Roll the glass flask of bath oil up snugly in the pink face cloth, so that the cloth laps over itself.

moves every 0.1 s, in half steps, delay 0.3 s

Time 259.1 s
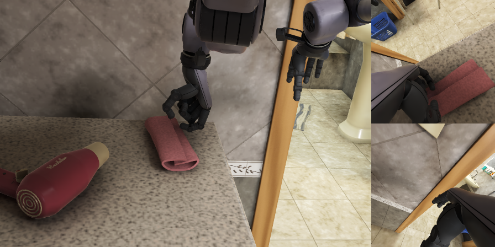C527 R574602512500600500513500599096t515488623i526605624m505606625r484606622l460602603e602521418 L503616482441578482425438477011t515472608i522436610m505457574r489460566l473463559e517538413

L488462508505500482500
hold
hold
hold
L502488476500500497500t500501500i500499500
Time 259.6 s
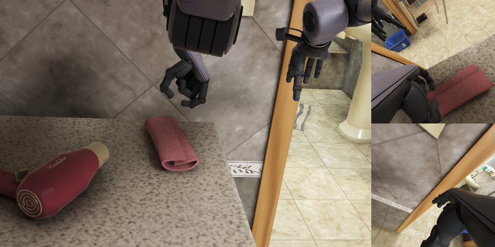C527 R574602512500600500513500599096t515488623i526605624m505606625r484606622l460602603e602521418 L502606484455588487416453474011t515472608i522436610m505457574r489460566l473463559e509540409

L504478451500500494500t500505500i500495500
L503472429502500493500t500508501i501492500
L503468424502500493500t500510501i501490500
L505466422500500492500t500511503i501490503
L503468424500500492500t500508504i501492504
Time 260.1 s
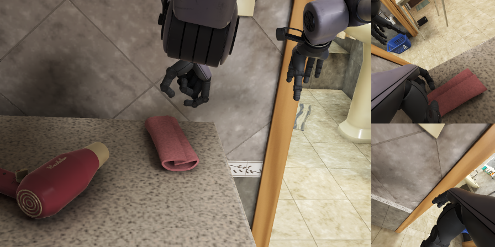C527 R574602512500600500513500599096t515488623i526605624m505606625r484606622l460602603e603521418 L503602476458590487414456474017t515476608i523431610m505457574r489460566l473463559e507544400

L503470429502500493500t500505503
L504476442500498494500
L503484465499498496500
L501494486
hold
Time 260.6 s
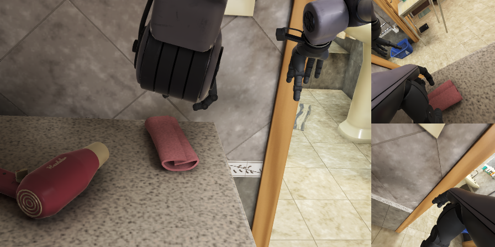C527 R574602512500600500513500599096t515488623i526605624m505606625r484606622l460602603e603521418 L504594458463592489412462473035t515488613i524420614m505457574r489460566l473463559e501547380

hold
hold
hold
hold
hold
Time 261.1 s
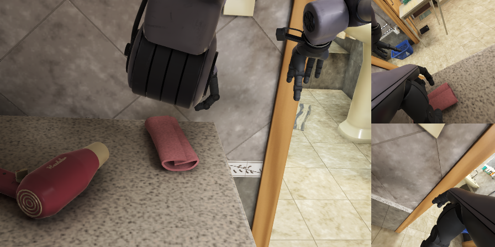C527 R574602512500600500513500599096t515488623i526605624m505606625r484606622l460602603e603521418 L504593456464593489411462473035t515488613i524420614m505457574r489460566l473463559e500547379

hold
hold
hold
hold
hold
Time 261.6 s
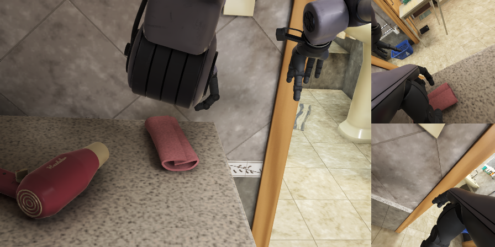C527 R574602512500600500513500599096t515488623i526605624m505606625r484606622l460602603e602521418 L504593456464593489411462473035t515488613i524420614m505457574r489460566l473463559e500547379

done
